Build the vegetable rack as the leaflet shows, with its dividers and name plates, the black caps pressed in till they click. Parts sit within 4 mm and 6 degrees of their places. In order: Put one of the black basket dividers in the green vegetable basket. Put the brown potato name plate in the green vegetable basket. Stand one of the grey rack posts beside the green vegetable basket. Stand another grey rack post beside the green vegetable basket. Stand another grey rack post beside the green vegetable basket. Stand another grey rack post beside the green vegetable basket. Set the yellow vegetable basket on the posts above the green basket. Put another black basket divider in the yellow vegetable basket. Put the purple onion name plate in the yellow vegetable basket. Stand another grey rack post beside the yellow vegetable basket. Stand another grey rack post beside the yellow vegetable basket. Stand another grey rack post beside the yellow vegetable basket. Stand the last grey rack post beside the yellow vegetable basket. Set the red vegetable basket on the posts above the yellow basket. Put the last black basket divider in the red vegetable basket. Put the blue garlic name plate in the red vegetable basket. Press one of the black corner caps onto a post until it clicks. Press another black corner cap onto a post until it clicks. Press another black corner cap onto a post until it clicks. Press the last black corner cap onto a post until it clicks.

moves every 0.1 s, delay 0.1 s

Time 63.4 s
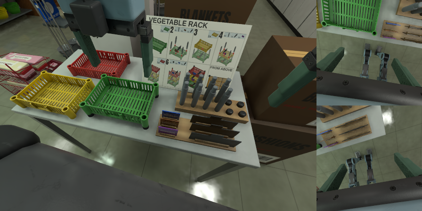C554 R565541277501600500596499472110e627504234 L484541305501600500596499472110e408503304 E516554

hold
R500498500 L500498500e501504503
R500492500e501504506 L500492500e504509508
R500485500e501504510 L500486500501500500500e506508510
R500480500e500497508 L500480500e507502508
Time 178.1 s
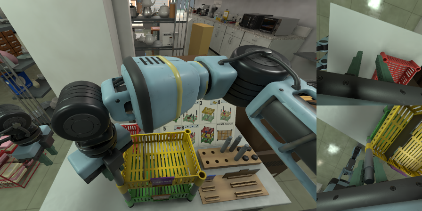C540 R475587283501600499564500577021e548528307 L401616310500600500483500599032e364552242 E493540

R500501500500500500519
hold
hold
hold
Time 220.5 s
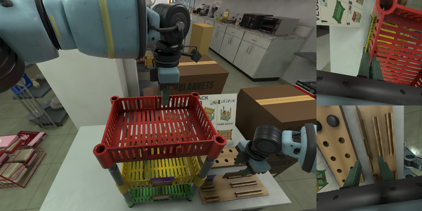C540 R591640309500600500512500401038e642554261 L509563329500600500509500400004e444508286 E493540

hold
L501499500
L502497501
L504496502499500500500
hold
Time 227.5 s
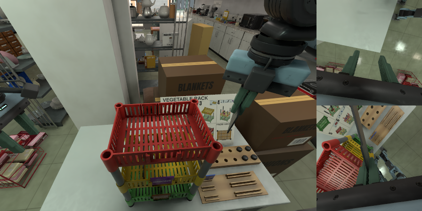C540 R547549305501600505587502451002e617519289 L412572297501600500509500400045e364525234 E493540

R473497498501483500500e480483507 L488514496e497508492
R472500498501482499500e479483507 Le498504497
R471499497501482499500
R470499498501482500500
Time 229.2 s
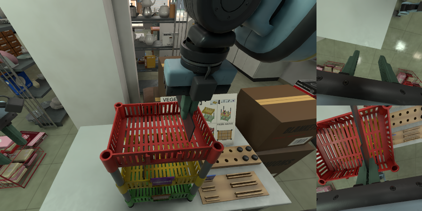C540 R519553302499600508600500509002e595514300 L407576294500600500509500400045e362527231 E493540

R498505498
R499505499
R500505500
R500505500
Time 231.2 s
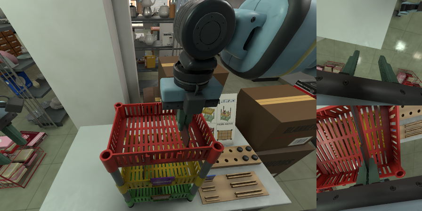C540 R518562301501600499600499509002e594520302 L407576294500600500509500400045e362527231 E493540

R500505500
R500504500
R500506500
R500505500
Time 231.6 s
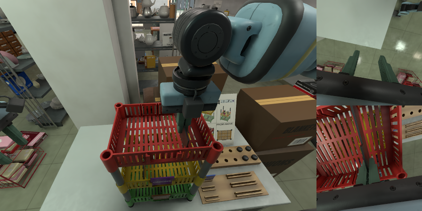C540 R518565301501600500600499509002e594521303 L407577294500600500509500400045e362527231 E493540

R500505500
R500505500
R500505500
R500505500
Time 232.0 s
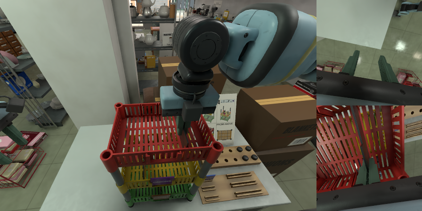C540 R518568301501600499600499509002e594522303 L407577294500600500509500400045e363527231 E493540

R500505500
R500505500
R500505500
R500505500
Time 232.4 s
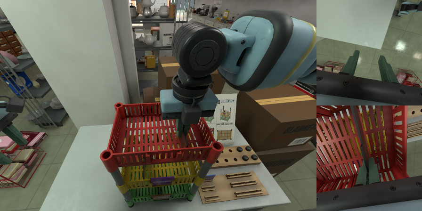C540 R518569301501600500600499509002e595523303 L407577294500600500509500400045e363527231 E493540

R500505500
R500504500
hold
hold
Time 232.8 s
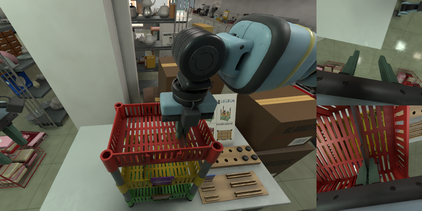C540 R518571301501600500600499509002e595524303 L407577294500600500509500400045e362527231 E493540

R500500500500500500500
hold
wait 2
R500500500500500500520
hold
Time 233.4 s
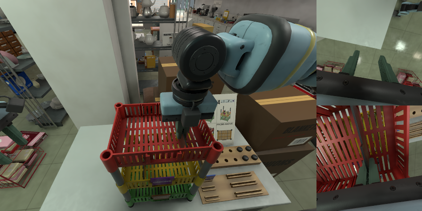C540 R518571301501600500600499509002e595524303 L407577294500600500509500400045e363527231 E493540

hold
hold
R500496500
R500487500499500500500
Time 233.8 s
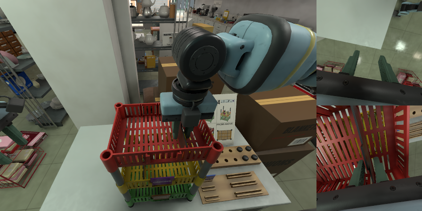C540 R518571301501600500600499509022e595524303 L407576294500600500509500400045e363527231 E493540

R501477500
R502466499499498500500
R505464499500494500500
R510474500500488500500
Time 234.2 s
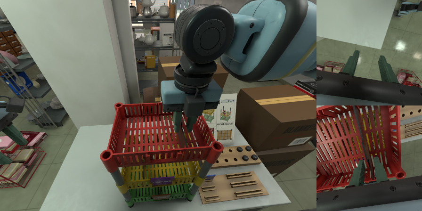C540 R519562301501600499600499510022e594520302 L407577294500600500509500400045e363527231 E493540

R514487501500484500500
R516495502500482500500e513497493
R516499502500481500500e516493490
R515501501500481500500e515498492
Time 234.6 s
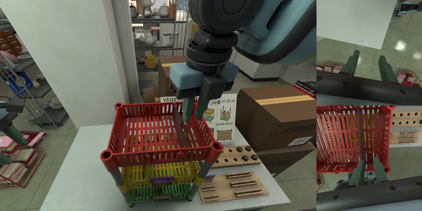C540 R525554302501600500594499534022e600517298 L407577294500600500509500400045e362527231 E493540

R516503501500482500500
R516502502500482500500
R516503502500481500500
R516504502500481500500e514504493
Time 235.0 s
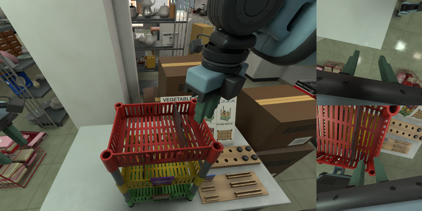C540 R531555302501600500583500556022e605519297 L407577294500600500509500400045e363527231 E493540

R516504501500482500500e515499490
R515504501500482500500e513500491
R515504501500481500500
R515504502500481500500
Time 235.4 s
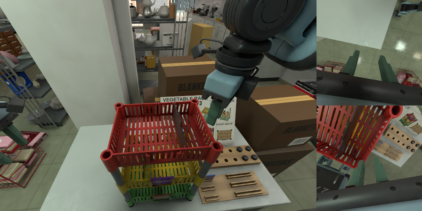C540 R537557303501600500564500577022e611521294 L407577295500600500509500400045e362527232 E493540

R514503502500483500500
R512503501500487499500
R510506500500489500500
R510512501500488500500
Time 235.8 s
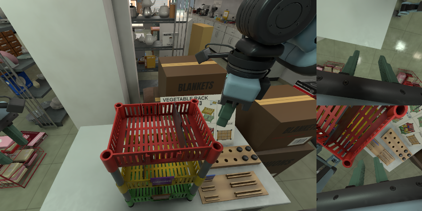C540 R543558304501600500543500590022e616524292 L407577295500600500509500400045e362527231 E493540

R512518501500486500500
R514523502500483500500
R516525502500482500500
R516527501500482500500
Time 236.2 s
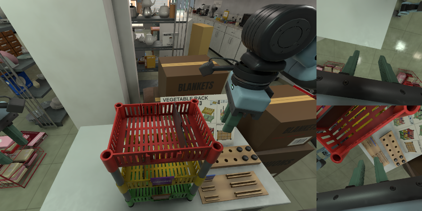C540 R548565304501600500523500597022e621530289 L407577295500600500509500400045e363527231 E493540

R516529501500482500500e516514487
R516534502500482500500
R513539502501484500500
R507546501501491499500
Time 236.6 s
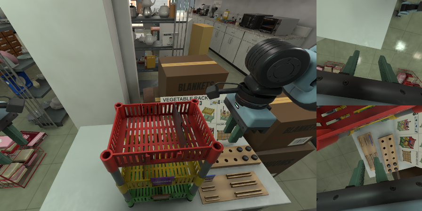C540 R555578305501600500496500600022e628537284 L407577294500600500509500400045e363527231 E493540

R503552501500497499500
R501554501
R500554501
R500554500
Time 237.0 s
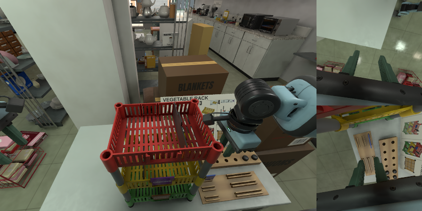C540 R557602305501600500487501599022e630549281 L407576294500600500509500400045e363527231 E493540

R500554500
R500554500
R500554501
R500553501
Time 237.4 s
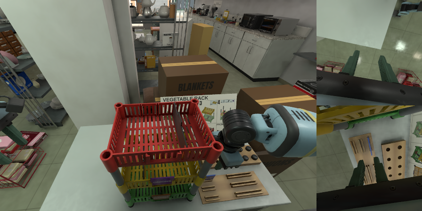C540 R557623305501600500487501599022e629557281 L407576294500600500509500400045e362527231 E493540

R501548500e494517502
R501537500
R500523501
R500510500
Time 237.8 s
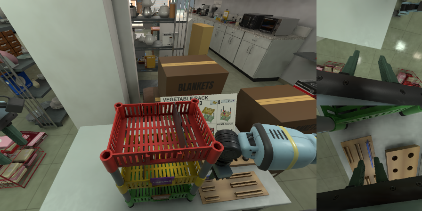C540 R557644305501600500487501599022e627565282 L407576294500600500509500400045e362527231 E493540

hold
hold
hold
R500506501
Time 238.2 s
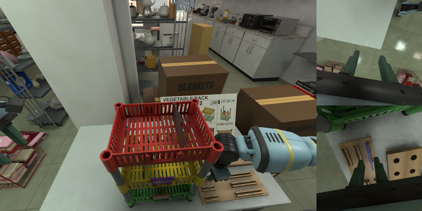C540 R557645305501600500487500599022e627566282 L407576294500600500509500400045e363527231 E493540

R500513502
R500515502
R500513501
R500508500
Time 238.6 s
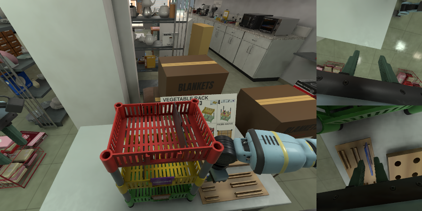C540 R557651305501600500487500599022e625568282 L407576294500600500509500400045e362527231 E493540

hold
hold
hold
R500500500501500500478
hold
